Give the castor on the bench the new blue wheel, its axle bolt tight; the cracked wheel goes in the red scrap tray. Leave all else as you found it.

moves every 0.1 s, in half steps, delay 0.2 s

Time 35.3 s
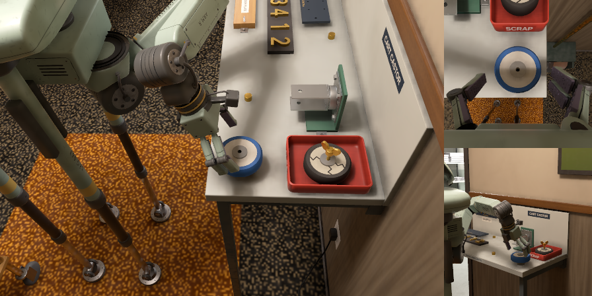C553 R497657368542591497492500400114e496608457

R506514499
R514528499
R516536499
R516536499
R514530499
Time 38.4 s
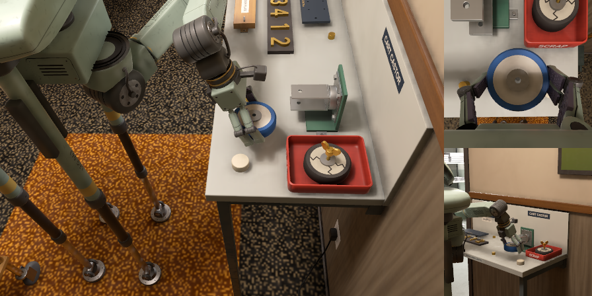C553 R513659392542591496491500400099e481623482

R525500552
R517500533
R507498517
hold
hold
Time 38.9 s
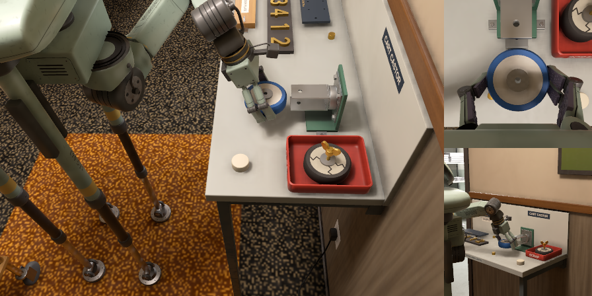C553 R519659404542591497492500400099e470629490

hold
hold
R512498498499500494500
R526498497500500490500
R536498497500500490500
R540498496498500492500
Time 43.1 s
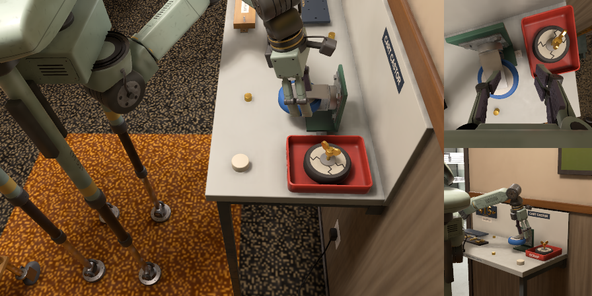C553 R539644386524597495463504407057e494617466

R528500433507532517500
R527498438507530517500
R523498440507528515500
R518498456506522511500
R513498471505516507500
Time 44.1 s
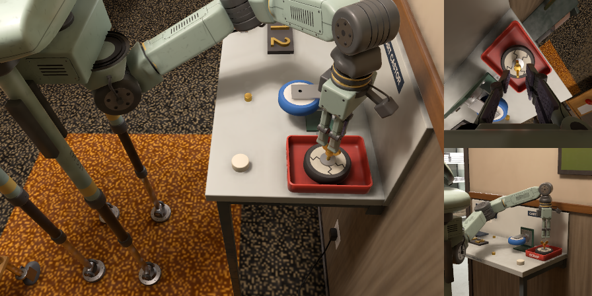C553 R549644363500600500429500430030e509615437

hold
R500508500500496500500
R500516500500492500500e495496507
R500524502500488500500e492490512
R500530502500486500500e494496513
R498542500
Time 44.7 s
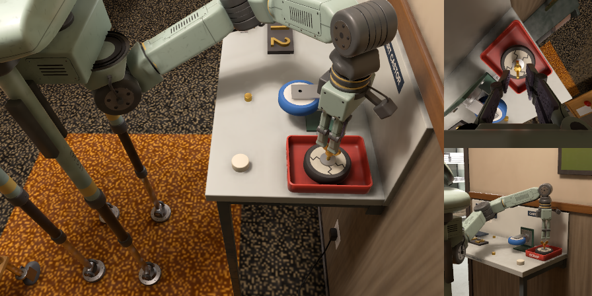C553 R549646363500600500432500427030e508615438

R500544500
R500528500498500500500
hold
hold
R500500498500500500470
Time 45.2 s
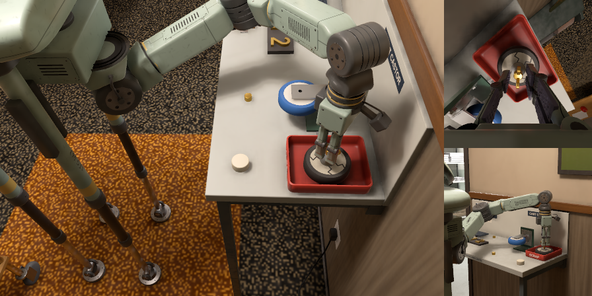C553 R549655363500600500436500423030e508617441

hold
R500500500
hold
hold
hold
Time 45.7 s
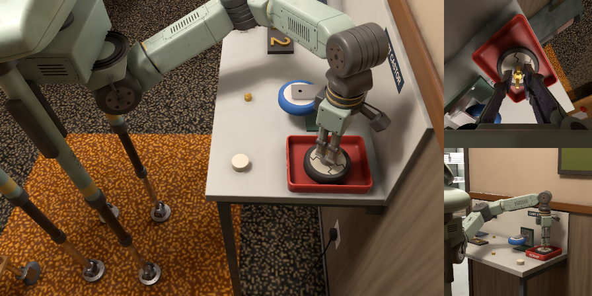C553 R549655363500600500436500423016e508617441

hold
hold
hold
hold
R500488500
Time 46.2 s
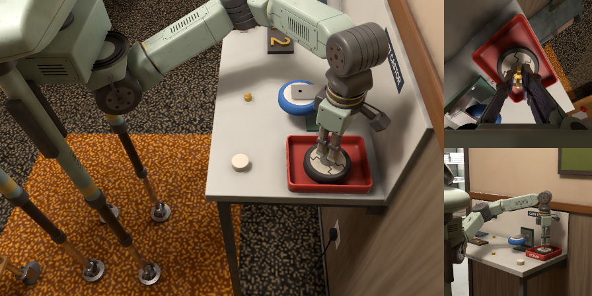C553 R549655363500600500436500423015e508617441

R500474500
R500458500
R500444502
R499434506
R496428513
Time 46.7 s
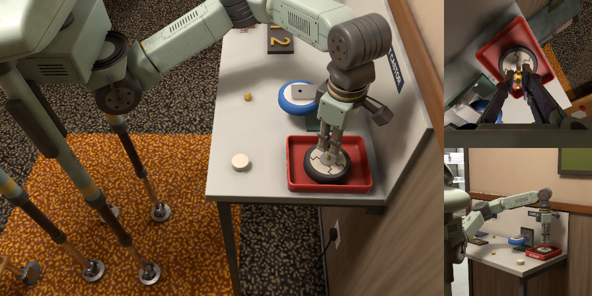C553 R549648363500600500436500423015e507613439

R491438528500502500500
R488448545500504500500
R484466564500504500500
R480484577502506500500
R477496588502506502500
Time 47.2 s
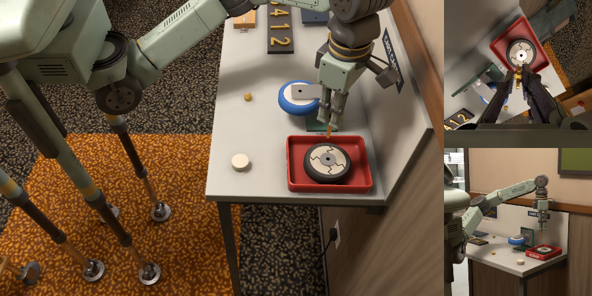C553 R547632371501600499434500424015e502607444

R475500592500506502500
R477502590500506502500
R478502584500506502500e457506563
R484500562e456490547
R490500541502502500500e469488529
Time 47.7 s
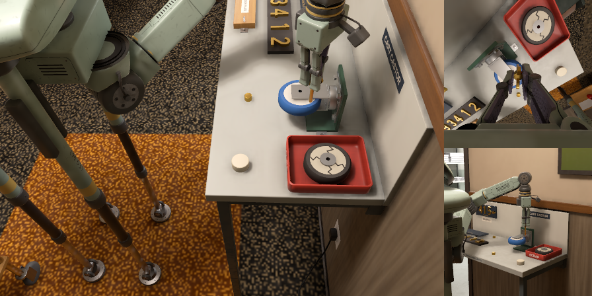C553 R540631397500600499430500429015e492609464

R494500520502502500500e486496513
Re496500503
hold
hold
hold
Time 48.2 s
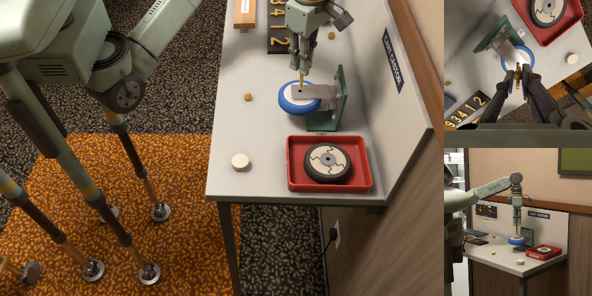C553 R538631403500600500429500430015e488608468

R502506500
R502514500
R500522500
R500524502
R500532502
R500540500
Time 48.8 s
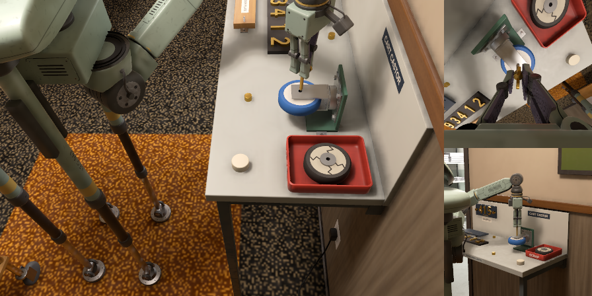C553 R538634403500600500429500430015e488610469

R500544500
R500540500
R500528500
R500516500
hold
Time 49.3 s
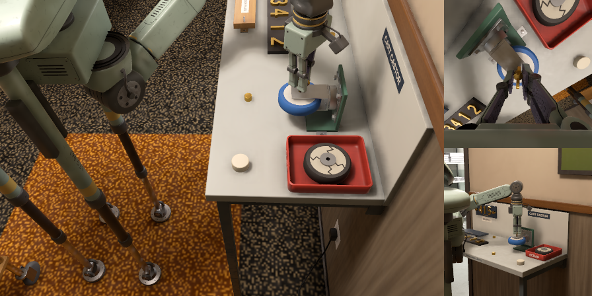C553 R538645403500600500429500430015e488615472

R500502500500504500500
R500502500500522500500e500500500
R500502500500540500500e492488502
R500502500500548500500
R500502500500548500500
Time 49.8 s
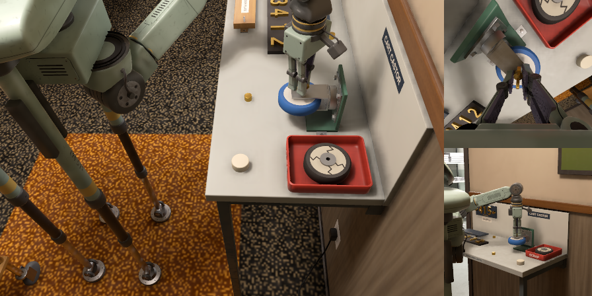C553 R538646403500600500422500438015e487614472

R500502500500530502500
hold
R500502500500502500500
hold
R500500500
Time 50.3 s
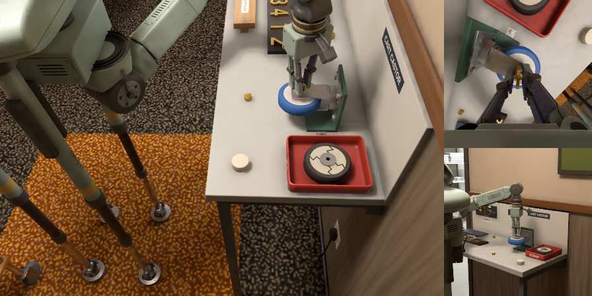C553 R538646403500600500408500461015e488615472

hold
hold
hold
R500500500500500500531
hold
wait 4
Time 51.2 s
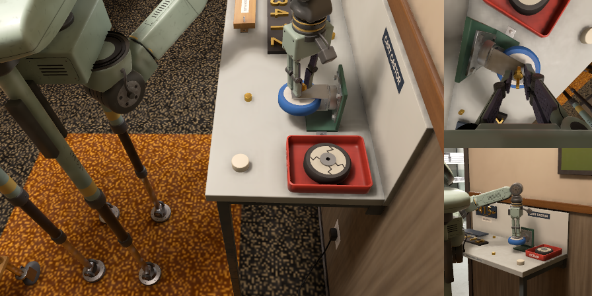C553 R538646403500600500408500461031e488615472

hold
hold
R500500498
R498500480500496500500
R494500458500492500500
R483500452500490500500
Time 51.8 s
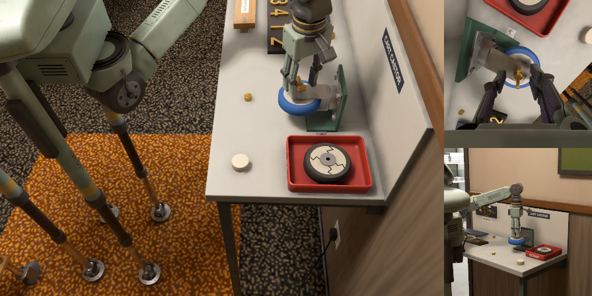C553 R538646401500600500408500460046e489615471

R470500459500488500500
R459500479500488500500
R451500499498490500500
R457500521498490500500
R470500536500488502500
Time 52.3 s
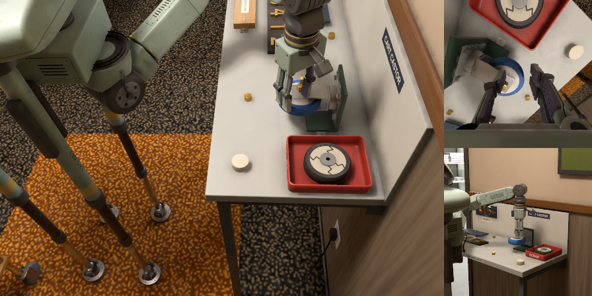C553 R531646393500600500412501452047e488612470

R492500544500488502500
R509500547500488502500
R530500537500488500500
R545502522500488500500
R551502500500488500500
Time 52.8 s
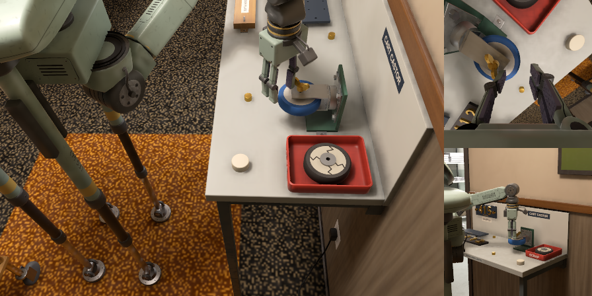C553 R527646403500600500418500443046e482613476

R549500478500490500500
R537500460502490500500
R519500451502488498500
R497500452500490498500
R477500456500490498500
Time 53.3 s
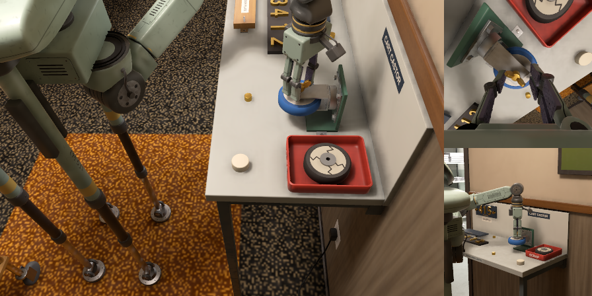C553 R539646399499600500425500434047e489611468

R462500471500488500500
R453500489498490500500
R456500513498490500500
R465500531500488500500
R479500541500488500500
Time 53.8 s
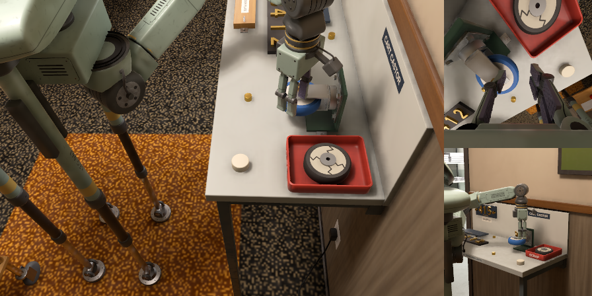C553 R530646392500600500433500426046e487608469

R499500547500488502500
R523500542500488502500
R543502530500488500500
R551502510500488500500
R551500490500488500500
